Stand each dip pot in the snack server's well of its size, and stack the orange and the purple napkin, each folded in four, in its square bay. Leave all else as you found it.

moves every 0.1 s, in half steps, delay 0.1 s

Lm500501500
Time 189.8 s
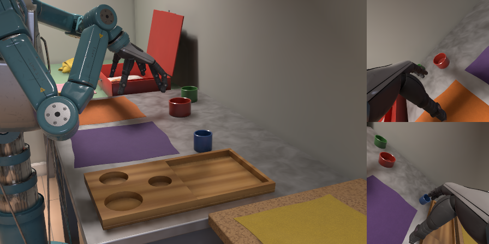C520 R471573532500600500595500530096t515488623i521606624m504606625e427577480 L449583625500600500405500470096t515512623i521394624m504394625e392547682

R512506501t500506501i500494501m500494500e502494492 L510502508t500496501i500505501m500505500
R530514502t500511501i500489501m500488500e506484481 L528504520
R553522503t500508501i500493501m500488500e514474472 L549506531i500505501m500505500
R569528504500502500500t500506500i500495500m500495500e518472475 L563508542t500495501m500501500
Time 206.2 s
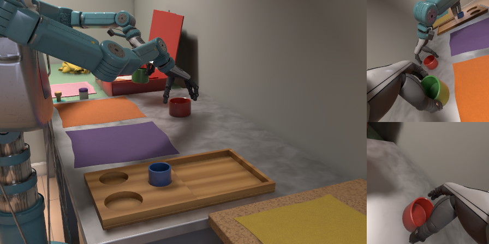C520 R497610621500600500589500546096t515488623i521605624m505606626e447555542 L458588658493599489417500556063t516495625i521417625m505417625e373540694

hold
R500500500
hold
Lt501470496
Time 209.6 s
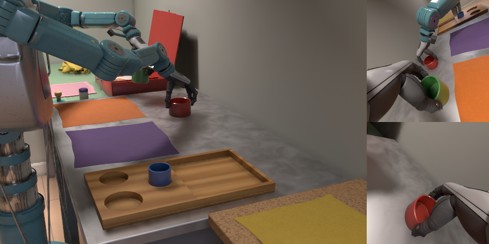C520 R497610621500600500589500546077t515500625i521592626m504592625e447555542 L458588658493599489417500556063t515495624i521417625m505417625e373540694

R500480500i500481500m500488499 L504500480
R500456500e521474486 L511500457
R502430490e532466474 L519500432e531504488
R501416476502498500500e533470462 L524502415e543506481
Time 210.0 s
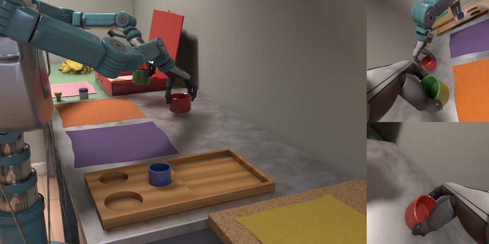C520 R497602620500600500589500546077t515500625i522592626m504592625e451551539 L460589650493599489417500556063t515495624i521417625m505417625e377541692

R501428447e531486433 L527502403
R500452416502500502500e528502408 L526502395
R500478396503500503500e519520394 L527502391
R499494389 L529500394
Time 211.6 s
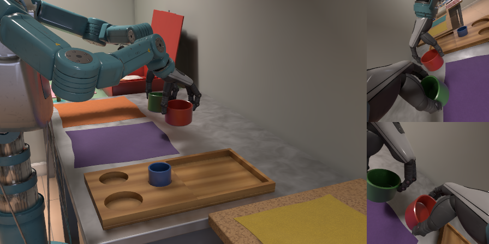C520 R497591545495599509587500549077t515500625i522592626m504592625e443547464 L481591571492599489417500556063t514495624i521418625m505417625e419548646

R500498500
hold
R500498500
B497496498
B492487493
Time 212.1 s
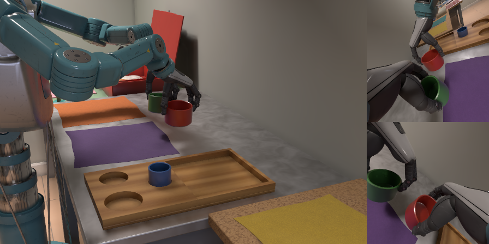C520 R497591545495599509587500548077t515500625i522592626m504592625e442546463 L481591571493599489417500556063t514495624i521418625m505417625e419548645

B486476487
R499498494502500500500 B480466481
Lt504469497 B475459477
R498498498 B471453474
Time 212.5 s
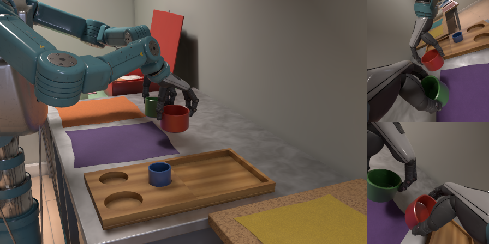C520 R493591525495599510590500544077t515500625i522592626m504592625e433546443 L478591551492599489420500560063t514495624i521418625m505417625e419548626

B468449472
B467448471
B467449471
B469451473
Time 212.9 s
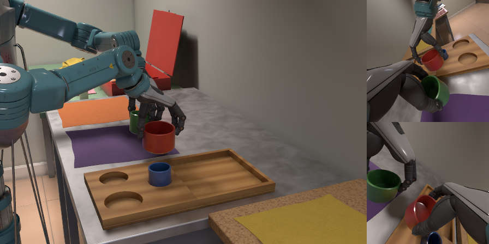C520 R481591487496599510593500536077t515500625i522592626m504592625e415546410 L469591515491599490425500567063t516495625i521418625m505417625e417548594

B473456475
B478464479
B483472484
Lt501470497 B489481490
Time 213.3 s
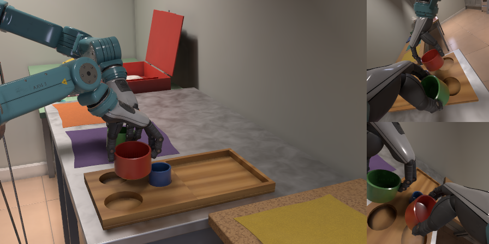C520 R469591454497599511596500529077t515500625i522592626m504592625e399546387 L459591483491599491431500572063t516495625i521418625m505417625e414548570

Rt501527499i498480499 B495492495
hold
hold
hold
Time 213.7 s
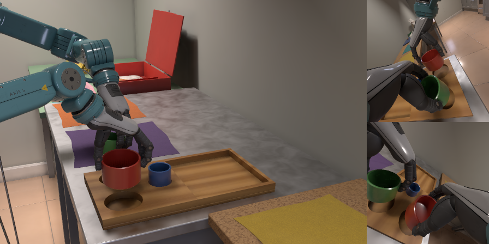C520 R468591452497599510596500528077t515499625i520591626m504591625e397546385 L458591481491599491431500573063t516495625i521418625m505417625e414548567

hold
hold
hold
L499514494
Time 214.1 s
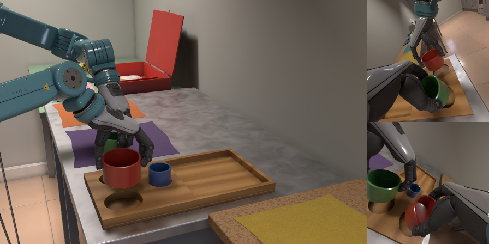C520 R468591452497599511596500528077t515499625i520591626m504591625e397546385 L458591480491599491431500573063t516495625i521418625m505417625e414548567

L499530485502500500500
L499540485
L500540492
L499536496
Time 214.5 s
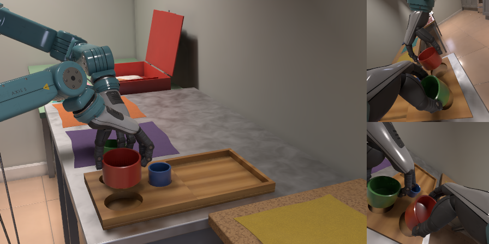C520 R468591451497599511596500528077t515499625i520591626m504591625e397546384 L458598478490599492431499573063t516495625i521418625m505417625e413551564

L498530498500500498500
Rt500528500i500482500m501490499 L500522500
L502516500500500498500
L502510500505500495500
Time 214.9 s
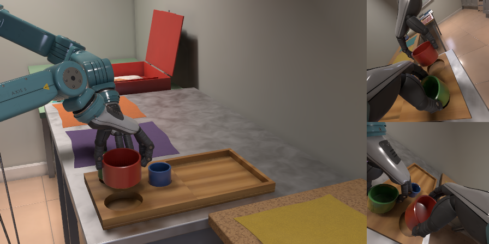C520 R468591452497599511596500528077t515499625i521591626m504591625e397546384 L458604478491599492431500573063t516495625i521418625m505417625e411554563

L500506500510500490500
L497506497511500488500
L495510497508500490500
L493514494506500493500t500470497
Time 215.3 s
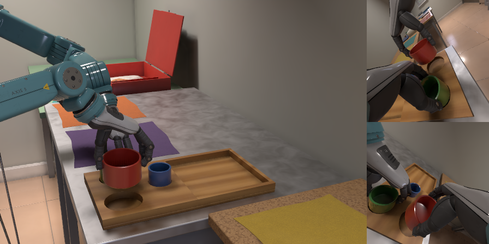C520 R468591452497599511596500528077t514499625i521591626m505591625e397546384 L458606478499600499431500573063t516495625i521418625m505417625e411554562

L495516495
L498512498502500498500
hold
hold
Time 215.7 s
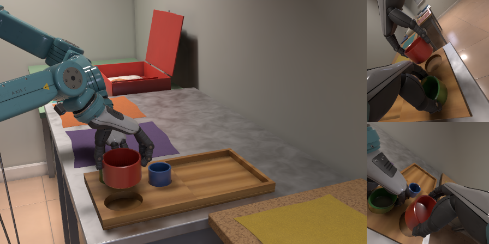C520 R468591452497599510596500528077t514499625i521591626m505591625e397546385 L458608477501600501431500573063t514496624i521418625m504417625e411555560

Lt502477498i499514498m500508498
Lt501492500i500505500m500503500
Lt500501500i500499500m500499500
Lt500501500
Lt500501500i500498500m500498500
Lt500501500i500498500m500497500
Rt502528500 Lt500505500i500492500m500493500
Li500491500m500492500
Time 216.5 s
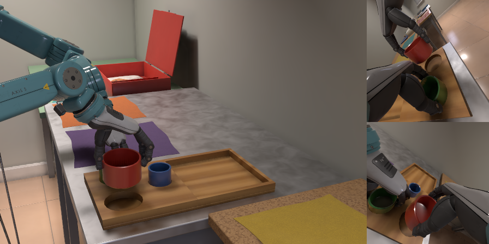C520 R468591452497599511596500528077t514499625i521591626m505591625e397546385 L458609477501600501431500573075t514501624i521412625m504411625e411555560

Lt501502500
Lt501499500
L500498500t501497500
R499498494 L500484500m500499500
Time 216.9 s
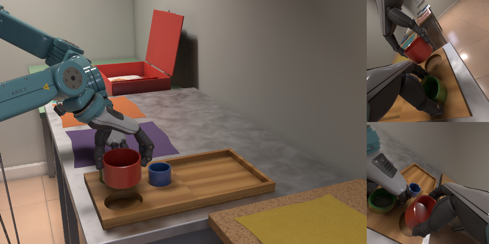C520 R468591452497599511596500528077t514499625i521591626m505591625e397546385 L458608477500600501431500573079t515501624i522407625m504407625e411555560

R498498489 L500466500
R500500492 L500450500
L500440500e515468507
L500440500e515466507
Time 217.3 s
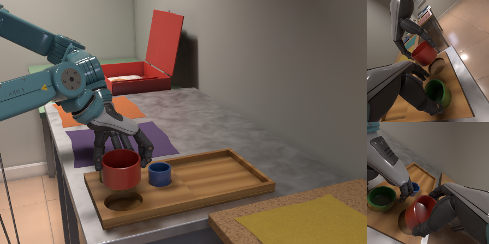C520 R468591450497599511596500528077t514499625i521591626m505591625e396546384 L458599477501600501431500573078t515500624i522407625m504407625e413551562

R500498500 L500446500
L498456500
L500468500
L500482500
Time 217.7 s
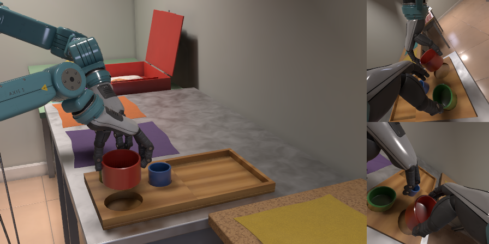C520 R468591450497599511596500528077t514499625i521591626m505591625e396546384 L458589477501600501431500573078t515500624i522407625m504407625e415546562

hold
hold
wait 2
R499514504
R499530506t503528500
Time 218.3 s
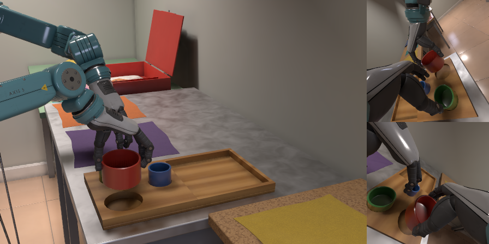C520 R468591450497599511596500528077t514499625i521591626m505591625e396546384 L457588477501600501431500573078t515500624i522407625m504407625e415545562

R499540506
R499542504
R499538504
R500530502498500500500
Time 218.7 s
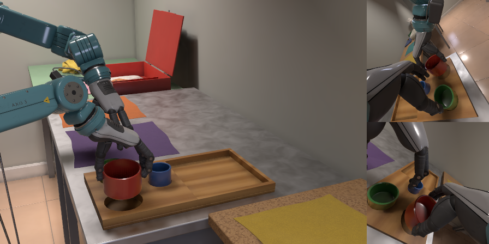C520 R468601451497599510596500528077t516499625i521591626m505591625e396550385 L457588477501600501431500573078t515500624i522407625m504407625e415545562

R500520500
R500516498498500500500
R500510498494500499500
R500506500491500496500
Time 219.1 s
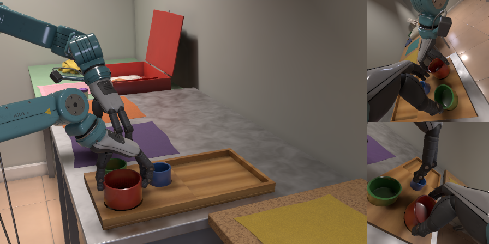C520 R468605451497600508596500528077t516499625i521591626m505591625e396552386 L457588477501600501431500573078t515500624i521407625m504407625e415545562

R499506504489500496500
R499510506488500497500
R499514506492500498500
R499516504496500499500t500528500
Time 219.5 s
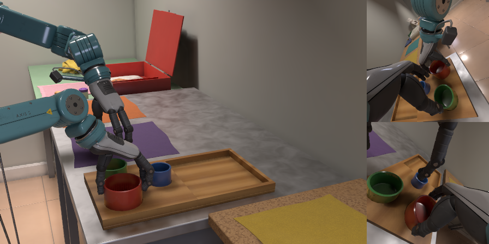C520 R468607452500600501596500528077t516499625i521591626m505591625e397554388 L457588477501600501431500573078t515500624i522407625m504407625e415545562

R500510502498500500500
R500502500
hold
hold
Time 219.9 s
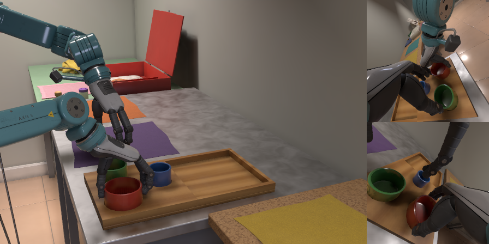C520 R467609452500600500596500528077t515499625i521591626m505591625e397554389 L457588477501600501431500573078t515500624i522407625m504407625e415545562

R500502500t500514501i499491500m500495500
Rt501500500i500500501m500499500
Rt500499500i500501500m500501500
Rt500499500i500502500m500502500
Rt500499501i500502500m500502500
Rt500498500i500503500m500503500
Rt500496500i500506500m500507500
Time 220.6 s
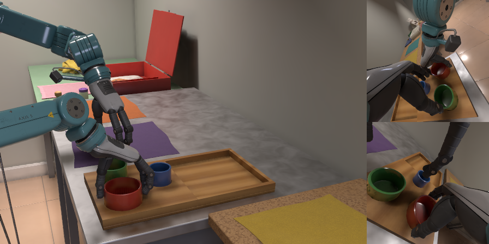C520 R467609452500600500596500528084t515495625i521594626m504594625e397554389 L457588477501600501431500573078t515500624i522407625m504407625e415545562

Rt500496499
hold
Rt500499500i500501500
R500490500t500501501 L499500512500496500500t500494500i500506500m500505500
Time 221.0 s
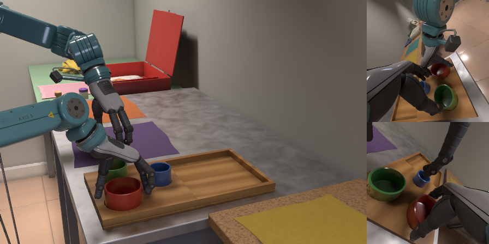C520 R467609452500600500596500528094t515491624i521600626m504600625e397554389 L457588477501600501431500573078t515500624i522407625m504407625e415545562

R500476500t500502501 L497502534500486500500t500488500i500511500m500511500
R500458502500502500500 L494504558500480500500t500487500i500512500m500512500
R499446506500504500500 L490506576500476500500t500499500i500501500m500501500
R492442517500506500500t500504500i500496500m500495500 L489506590498472500500t500492500i499505500m500502500
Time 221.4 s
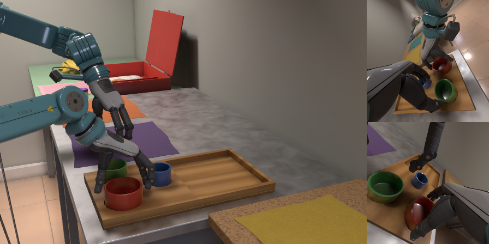C520 R467602452500600500596500527092t515493625i521600626m504600625e398552388 L456589486501600501424500565056t515489624i521418625m504417625e413548572

R482446535500508500500t500509500i500490500m500489500 L487508599498470502500t500499500i500503500m500503500e476508583
R474458554500510500500t500511500i500490500m500488500e528500524 L488508604500470502500t500496500i500505500
R469478567500510500500t500510499i500491499m500488500 L488508604502470500500i500501500m500501500
R466496573500512500500t500510500i500491500m500488500 L486508603502468500500t501487499i500508499m500503499
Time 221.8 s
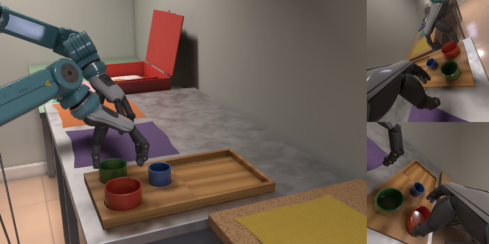C520 R463592461500600500598500521072t515503625i521590626m504589625e403552393 L454590507500600500411500546051t515486624i521421625m504419626e407550590

R464502574500512500500t500510500i500490500m500495500 L486508603500466500500t500499500i500501500m500502500
R464504572500512500500t500504500i500496500m500495500 L488508604500468500500t500494499i500505499m500504499
R467506571500512500500t500503500i500496500m500497500 L488508604500470500500t499505500i500497500m500501500
R470504563500512500500t500503500 L490506596500470500500e455490560
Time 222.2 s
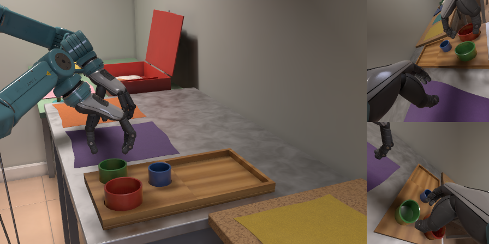C520 R456593476500600500599500512054t515512625i521581626m504581626e409559406 L451592530501600500403501524042t515480624i521425625m504422625e396551605

R474504554500512500500t500502500m500499500 L488508585502472502500e461488549
R481502543500510500500t500511499i500492499m500496499 L491506570502474500500e468490536
R485502532500508500500t500501500i500498500m500499500 L493504552500478500500
R490502520500506500500i500501500 L495502532500484500500
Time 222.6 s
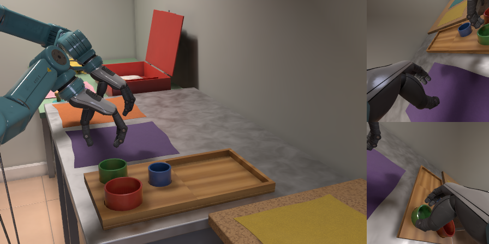C520 R450593488501600500600499503042t515519624i521575625m504577625e411563417 L449593548501600500400501502047t515484624i521422625m504422625e389549614

R494502509m500502500 L499502514
hold
hold
hold
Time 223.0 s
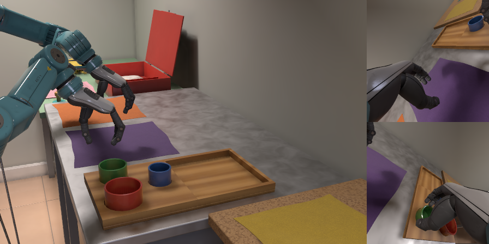C520 R449593489501600500600499502049t515515625i521578626m504579625e412563418 L448594550501600500400501499047t515484624i521422625m504422625e388549614

B500503502
B501511509
B502523518
B502535527
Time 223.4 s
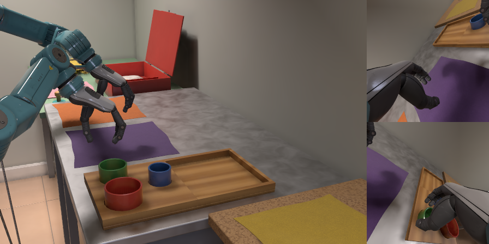C520 R450593497501600501600499505049t515515625i521578626m504579625e414563425 L447593557501600501400501496047t515484624i521422625m504422625e385549621

B502545535
B502552541
B502558546
B502562549
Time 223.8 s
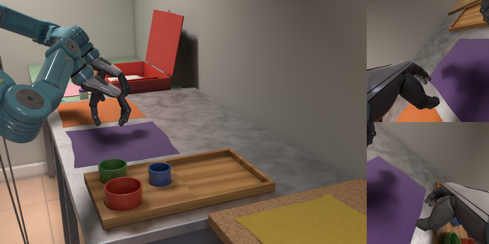C520 R447593540500600500598500519049t515515625i521578626m504579625e421563458 L435594599501600500402501482047t515484624i521422625m504422625e368549649

B502563550
B502562549
B501558547
B501553542
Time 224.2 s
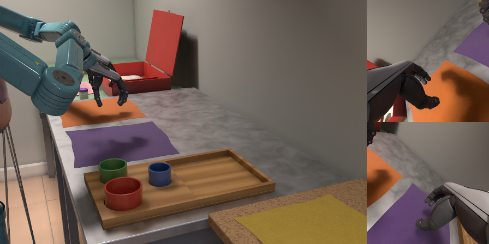C520 R438593579500600500595500532049t515515625i521578626m504579625e424563500 L419594637501600500405501469047t515484624i521422625m504422625e342549680

B502545536
B502536529
B501525520
B501513511
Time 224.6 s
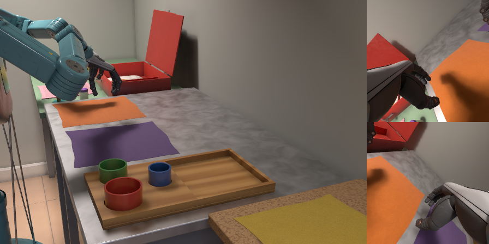C520 R429593605501600500591500541049t515515625i521578626m504579625e422563525 L405594661501600500408501460047t515484624i521422625m504422625e324549696

L501498496
hold
hold
hold
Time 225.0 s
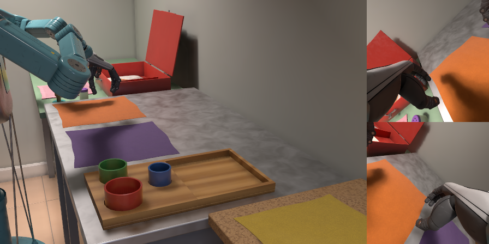C520 R429593606500600500591499541049t515515625i521578626m504579625e422563526 L404594661501600500409501459047t515484624i521422625m504422625e323549697

hold
hold
hold
R498522500 L502522500
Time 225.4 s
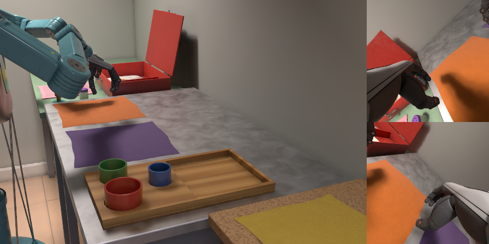C520 R429593606500600500591499541049t515515625i521578626m504579625e422563526 L404594661501600500409501459047t515484624i521422625m504422625e323549697

R498546498500502500500 L504546499500502500500
R499566496500504500500 L504566499
R501574496500504500500 L506572499500504500500
R498574498500504500500 L504574499
